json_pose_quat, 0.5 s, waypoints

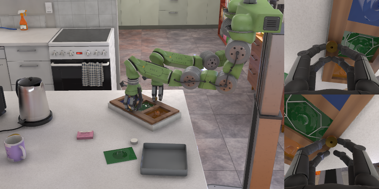R 485 -20 66, 0 0 -100, 1 -100 0, 25, tips 18 -21 147, 18 21 147, -18 12 145, -18 -13 145. L 594 133 67, 0 0 -100, -48 -88 0, 24, tips 19 20 146, 18 -20 146, -18 -7 142, -18 7 142. Base. Camera 229 1769 918, 17 -89 -42, -98 -19 -1
{"right": {"position": [0.485, -0.020, 0.066], "rotation": [0.002, 1.000, 0.003, -0.001], "gripper": 0.025, "thumb": [0.018, -0.021, 0.147], "index": [0.018, 0.021, 0.147], "middle": [-0.018, 0.012, 0.145], "ring": [-0.018, -0.013, 0.145]}, "left": {"position": [0.594, 0.133, 0.067], "rotation": [0.002, 0.969, -0.246, 0.002], "gripper": 0.024, "thumb": [0.019, 0.020, 0.146], "index": [0.018, -0.020, 0.146], "middle": [-0.018, -0.007, 0.142], "ring": [-0.018, 0.007, 0.142]}, "base": [0.000, 0.000, 0.000]}

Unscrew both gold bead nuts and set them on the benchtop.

{"right": {"position": [0.486, -0.027, 0.071], "rotation": [0.001, 0.979, 0.202, -0.001], "gripper": 0.011, "thumb": [0.018, -0.018, 0.146], "index": [0.017, 0.015, 0.146], "middle": [-0.018, 0.015, 0.146], "ring": [-0.018, -0.016, 0.146]}, "left": {"position": [0.592, 0.126, 0.073], "rotation": [0.000, 0.999, -0.047, 0.000], "gripper": 0.010, "thumb": [0.019, 0.016, 0.145], "index": [0.018, -0.016, 0.146], "middle": [-0.018, -0.015, 0.146], "ring": [-0.018, 0.015, 0.146]}}
